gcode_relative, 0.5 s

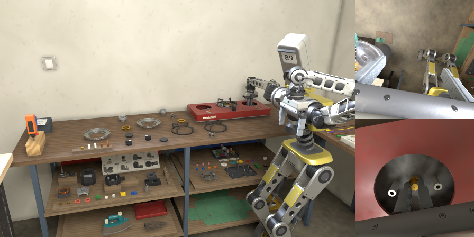R -101 -757 44, 0 0 -100, -100 -8 0, 14. L 321 346 344, 0 0 -100, 0 -100 0, 110. Base. Camera 1034 1287 789, -24 -90 -35, -97 25 1

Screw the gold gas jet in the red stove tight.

T1 G91 G1 X-0.3 Y-0.4 Z-0.1 A0.2 B0.0 C-57.5 S12.1
